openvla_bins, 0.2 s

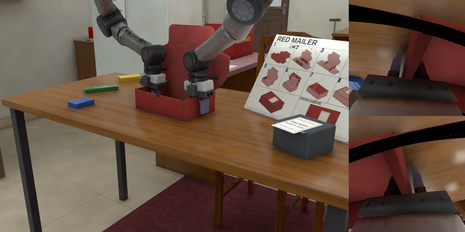R 92 -24 1270, 9 96 26, 73 11 -68, 26. L -89 -74 1430, -5 93 38, 73 29 -62, 26. Base. Camera 1208, -1 -95 -32

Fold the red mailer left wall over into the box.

128 128 128 128 128 128 72 128 127 128 128 128 128 72 128 128 128
